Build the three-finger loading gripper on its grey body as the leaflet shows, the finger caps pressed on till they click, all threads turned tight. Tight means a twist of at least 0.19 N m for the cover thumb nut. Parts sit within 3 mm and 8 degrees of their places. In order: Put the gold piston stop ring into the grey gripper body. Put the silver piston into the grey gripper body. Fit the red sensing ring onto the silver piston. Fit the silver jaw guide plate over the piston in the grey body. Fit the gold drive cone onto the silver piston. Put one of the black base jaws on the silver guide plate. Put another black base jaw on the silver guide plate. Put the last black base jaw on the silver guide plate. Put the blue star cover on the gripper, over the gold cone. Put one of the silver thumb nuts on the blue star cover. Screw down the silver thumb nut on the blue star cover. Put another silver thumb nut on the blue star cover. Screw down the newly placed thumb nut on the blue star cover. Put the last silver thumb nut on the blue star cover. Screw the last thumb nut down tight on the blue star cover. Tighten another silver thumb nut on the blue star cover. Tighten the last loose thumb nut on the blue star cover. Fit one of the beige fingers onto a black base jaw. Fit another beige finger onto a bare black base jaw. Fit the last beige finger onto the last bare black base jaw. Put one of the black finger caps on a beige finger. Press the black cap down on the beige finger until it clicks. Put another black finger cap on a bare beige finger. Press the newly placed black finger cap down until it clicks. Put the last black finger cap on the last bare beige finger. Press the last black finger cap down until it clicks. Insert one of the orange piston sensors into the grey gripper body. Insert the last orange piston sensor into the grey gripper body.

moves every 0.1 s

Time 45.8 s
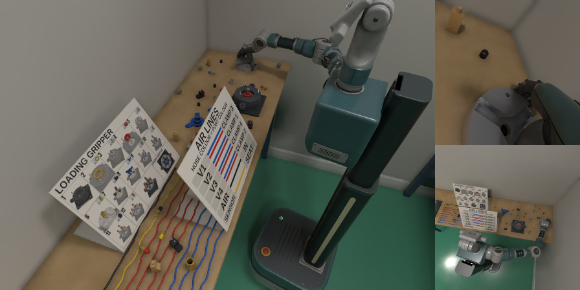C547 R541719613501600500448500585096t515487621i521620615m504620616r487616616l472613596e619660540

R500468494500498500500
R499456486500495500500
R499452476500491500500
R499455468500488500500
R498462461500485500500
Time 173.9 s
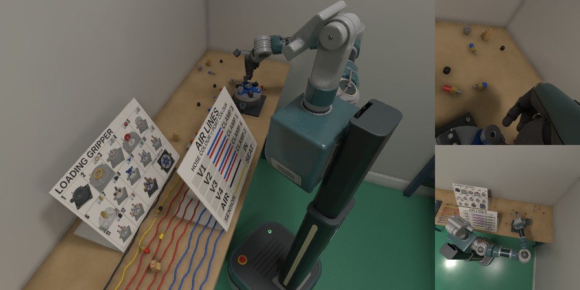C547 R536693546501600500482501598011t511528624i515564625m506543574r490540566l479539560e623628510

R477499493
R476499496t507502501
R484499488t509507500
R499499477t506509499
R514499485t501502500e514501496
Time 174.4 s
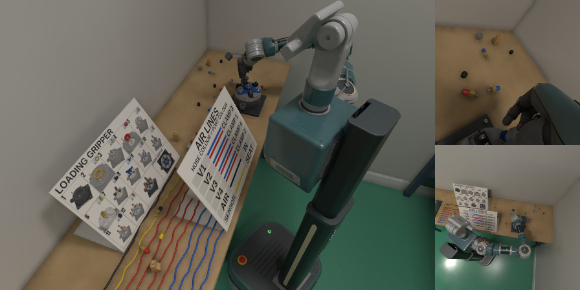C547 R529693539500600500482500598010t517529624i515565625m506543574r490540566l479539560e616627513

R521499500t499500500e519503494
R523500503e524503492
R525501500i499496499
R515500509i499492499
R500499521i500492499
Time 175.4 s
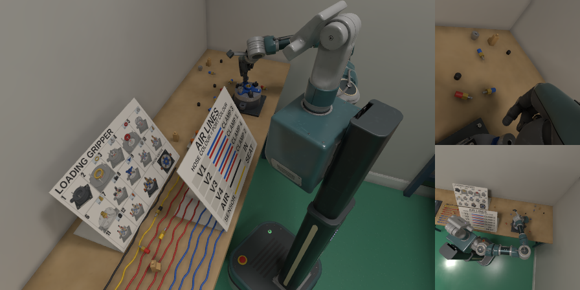C547 R529693544500600500482500598014t514525625i515565625m506543575r490540566l479539560e616627512

R499499477t506508499
R514499485t501502500
R521499501t499500500e519503494
R523500503t498499500e523501492
R525501500i499496499e522504492
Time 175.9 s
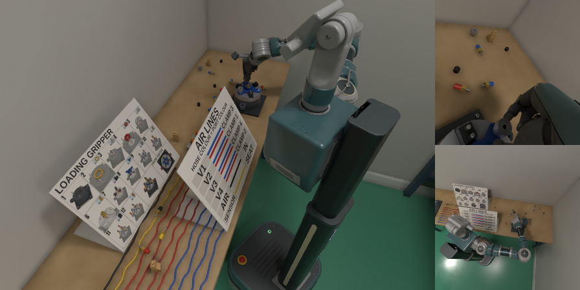C547 R535693541500600500482500598014t516529625i516572626m506543575r490540566l479539560e622627510

R515500508i499492499
R500499520i500493499
R486501512i500498500
R480500497i500501500
R477498494i500501500
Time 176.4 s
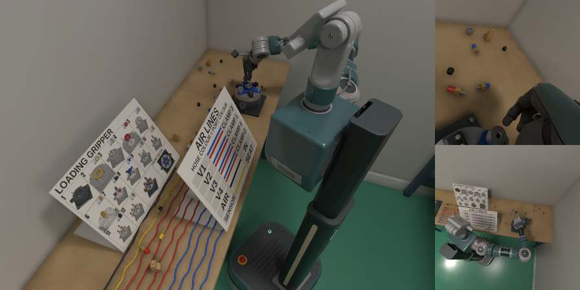C547 R534693544501600499482501598015t509524624i515565625m506543574r490540566l479539560e621628511

R476498497t507503500
R485499488t509507500
R499500477t505509499e503499499
R513499485t500502500e515499495
R520498500
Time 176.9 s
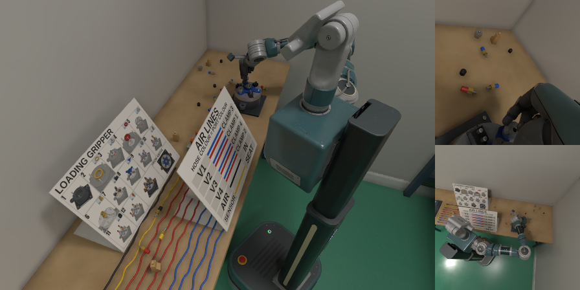C547 R531693539499600500482500598010t517530624i516566626m506543574r490540566l479539560e618627512

R523499503t498499500
R526501500t499499500
R516500509i499492499
R500499521i500492499
R486500513i500498500
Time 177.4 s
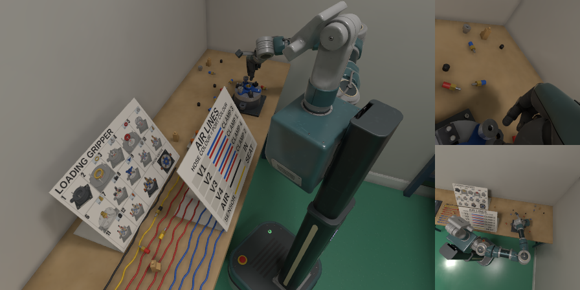C547 R538693546500600500482500598010t515529625i515564625m506543574r490540566l479539560e625629509

R480500497
R477499493i500501500
R475499496t507502500
R484499488t510507500e489494503
R499499477t507509499
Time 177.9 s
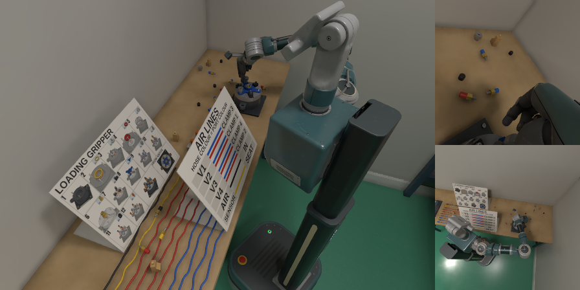C547 R528693541501600500482500598011t516528625i516565625m506543574r490540566l479539560e615626513

R514499484t501502500
R521499500t498500500
R523500503i499501500
R527501498i499497499
R519500494
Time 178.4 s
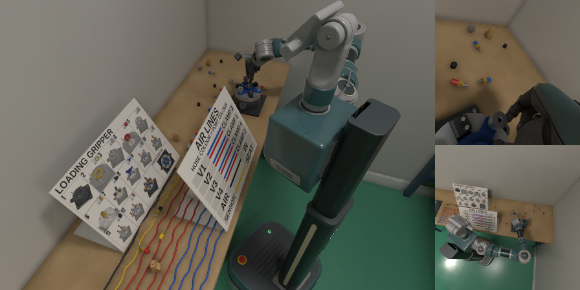C547 R539693540500600500482500598012t515529625i515568626m506543574r490540566l479539560e625629509

Ri500492499
Ri499498500
hold
Ri500501500
hold
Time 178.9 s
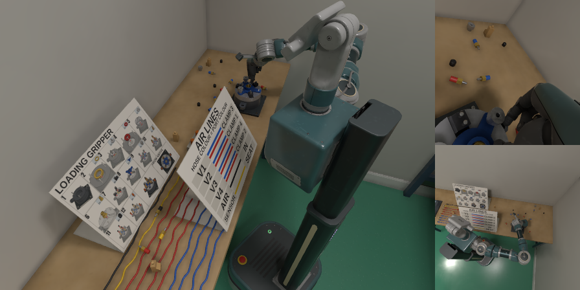C547 R539693539500600500482500598010t515529625i515565625m506543574r490540566l479539560e626629509

R501499499
R501499499
hold
hold
R497499513
R494499524
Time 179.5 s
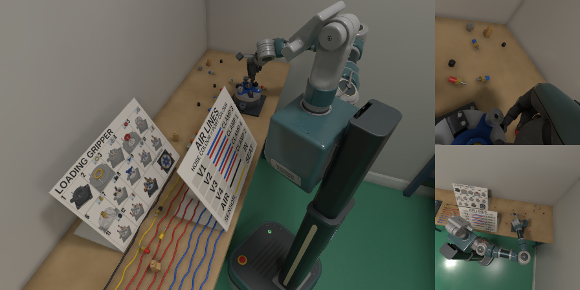C547 R539693542500600500482500598010t515529625i515565625m506543574r490540566l479539560e626629509

R488500513
R482500496e483493506
R477499493t502500500
R475499496t507501500
R484499487t510506499
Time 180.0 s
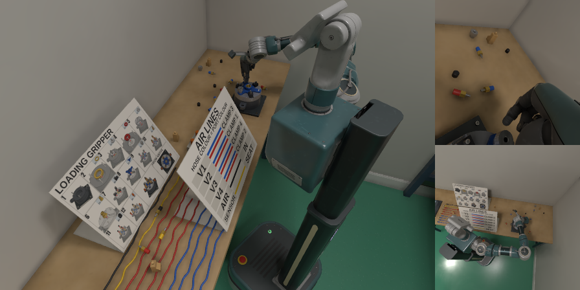C547 R532693544500600499482501598018t509521625i515565625m506543574r490540566l479539560e616626512

R499499477t507509499
R514499485t501502500
R520499501t499500500
R523500503t498499500
R526501500i499496499
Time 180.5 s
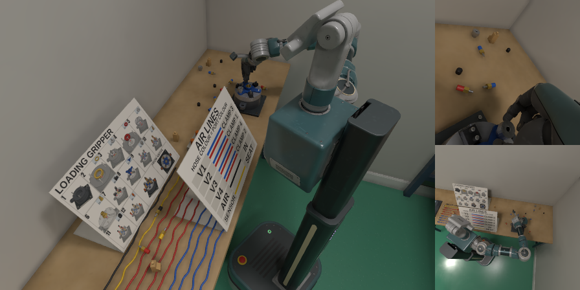C547 R534693541500600500482500598014t516529624i516572627m506543574r490540566l479539560e622628510

R516500509i499492498
R500499520i499493499e497496501
R486500512i500499500
R479500497
R477500494i500501500
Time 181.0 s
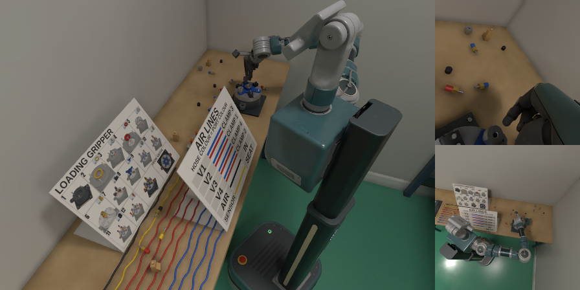C547 R535693545501600499482501598013t509526624i515565625m506543574r490540566l479539560e621627511

R476499497
R485499488t509507500
R499499477t506509499
R514499484t501503500
R521499500t499500500
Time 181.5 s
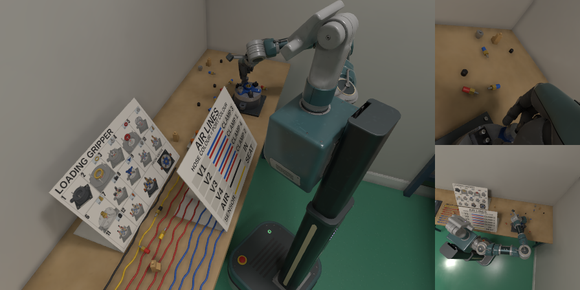C547 R531693539500600500482500598009t517530624i516565625m506543574r490540566l479539560e618627512

R523500503t498499500
R526501501
R516500509i499491499
R500499520e497496501
R486500512i500498500
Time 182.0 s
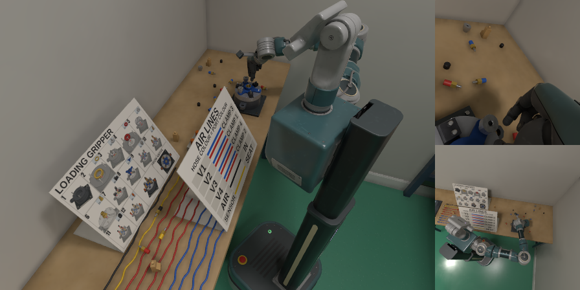C547 R539693545500600500482500598010t515529624i515565626m506543574r490540566l479539560e625628509

R479500497i500501500
R477500494i500501500
R476499497t507502500
R485499488t509507500
R499499477t507509499
